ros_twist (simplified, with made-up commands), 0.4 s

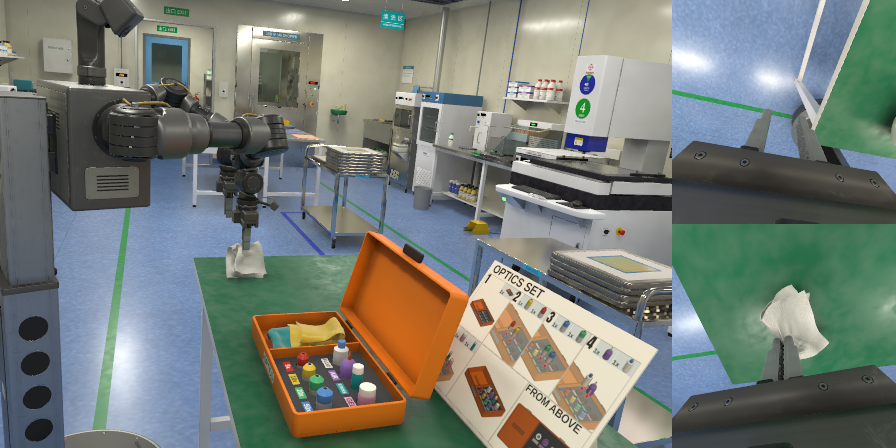R 507 31 92, 0 0 -100, -26 -97 0, 3. L 574 292 132, 0 0 -100, -32 -95 0, 35. Base. Camera -307 -1439 607, 60 76 -25, 79 -60 9

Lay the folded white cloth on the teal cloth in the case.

right_twist: {linear: {x: -0.026, y: -0.086, z: 0.079}, angular: {x: 0.01, y: 0.01, z: 0.10}}
right_gripper: {position: 0.000}
left_twist: {linear: {x: 0.000, y: 0.000, z: 0.000}, angular: {x: 0.00, y: 0.00, z: 0.00}}
left_gripper: {position: 0.035}
cmd_vel: {linear: {x: 0.000, y: 0.000}, angular: {z: 0.000}}
